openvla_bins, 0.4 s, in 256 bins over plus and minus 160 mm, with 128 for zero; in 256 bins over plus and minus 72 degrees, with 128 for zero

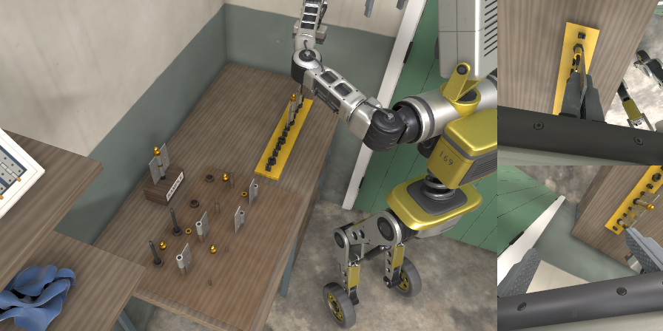R 419 -485 1215, 0 65 76, -92 30 -26, 110. L 214 -405 1455, -1 65 76, 93 29 -24, 3. Base. Camera 1082, 0 -65 -76

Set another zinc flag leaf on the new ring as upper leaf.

128 128 128 128 128 128 255 131 134 140 128 128 128 0 128 128 128
